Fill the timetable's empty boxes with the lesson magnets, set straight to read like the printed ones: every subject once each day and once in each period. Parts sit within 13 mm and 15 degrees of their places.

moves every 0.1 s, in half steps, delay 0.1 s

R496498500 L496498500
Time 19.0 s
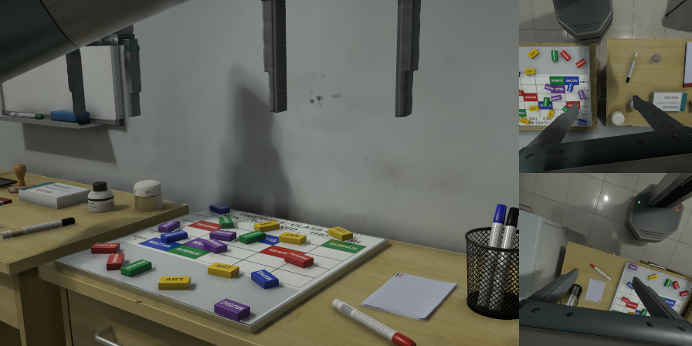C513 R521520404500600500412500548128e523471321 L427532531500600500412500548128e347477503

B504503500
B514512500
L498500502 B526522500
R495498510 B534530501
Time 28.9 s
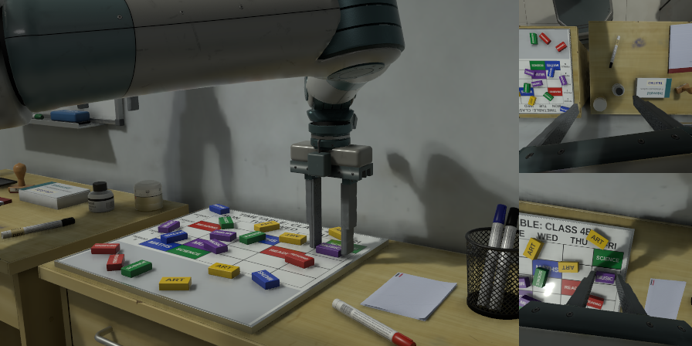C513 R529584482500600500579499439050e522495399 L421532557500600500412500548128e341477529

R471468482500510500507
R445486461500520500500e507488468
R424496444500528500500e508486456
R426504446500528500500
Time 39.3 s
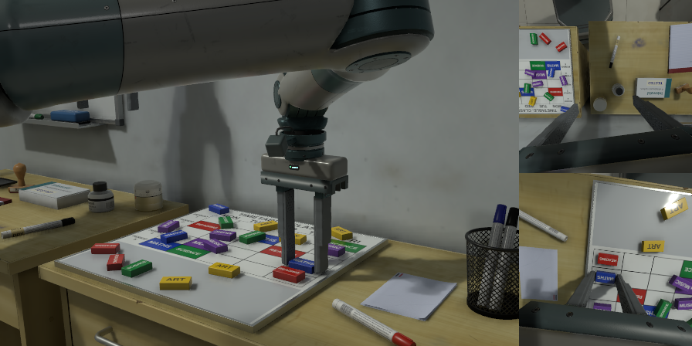C513 R516587466500600500421500562050e525493384 L421532557500600500412500548128e341477529

R498494500
R496476500
R496458502
R495454514
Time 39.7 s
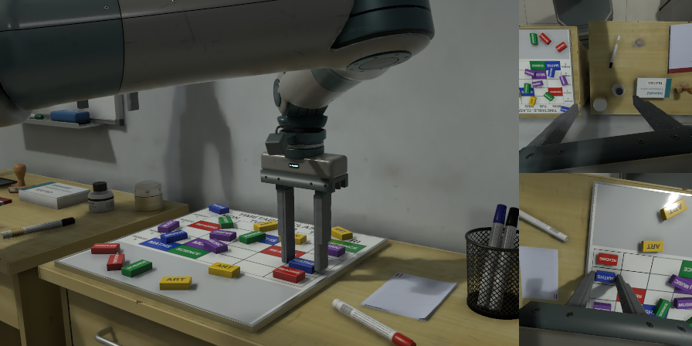C513 R516583466500600500421500562050e525492384 L421532557500600500412500548128e341477529

R495464534500496500506
R494474574500492500500e485482581
R491484610498486500500
R489494634498484500500
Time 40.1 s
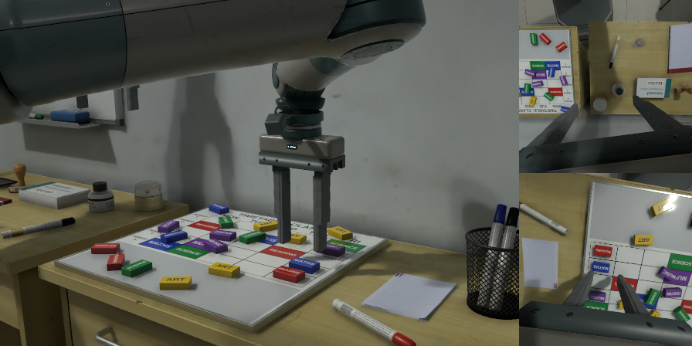C513 R515579479500600500418500558056e523489394 L421532557500600500412500548128e341477529

R487506637500484500500
R489514611502488500500
R492516576502492498500
R495512540
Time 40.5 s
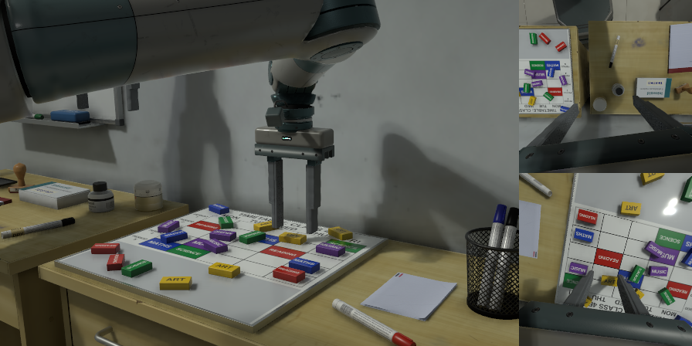C513 R514581497500600499415500552056e517492413 L421532557500600500412500548128e341476529

hold
hold
hold
hold
R498510500500498500500
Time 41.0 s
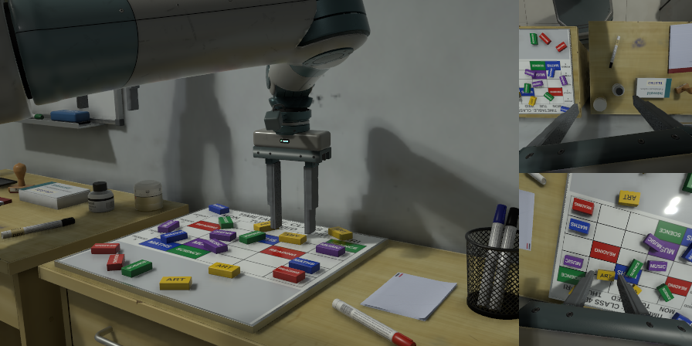C513 R514582498500600500414500552056e516493415 L421532557500600500412500548128e341476529

R498520500
R498524500
R498518500500500500493e495506510
R498510500e495502510
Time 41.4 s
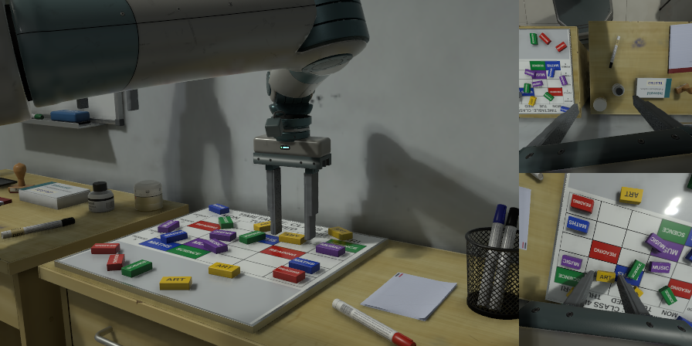C513 R514586498500600500414500551055e516494416 L421532557500600500412500548128e341477529

hold
R498500498
R498500498500500500492
hold
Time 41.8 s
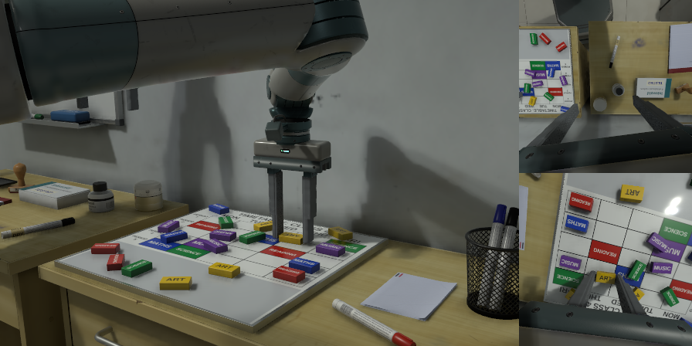C513 R514586498500600500414500551044e516494416 L421532557500600500412500548128e341476529

R498496498
R496478500
R496460500502498500500
R496458496502488498500
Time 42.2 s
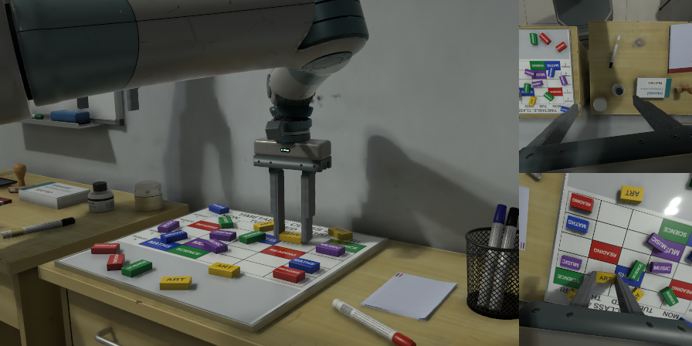C513 R513584498500600500414500551044e516493416 L421532557500600500412500548128e341476529

R495470492500472498500
R489484483500442500500
R486488479500414500500e507504487
R484490473500394500500e508498481
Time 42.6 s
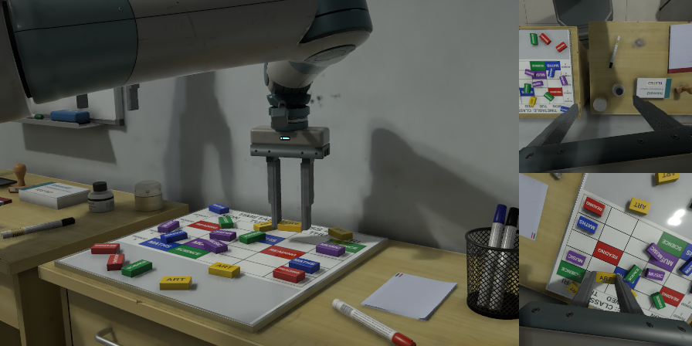C513 R512580496500600500401500517044e517492413 L421532557500600500412500548128e341476529

R483490468500384500500
R481492468498380500500
R483494468498380500500
R483496468500380500500e508506481
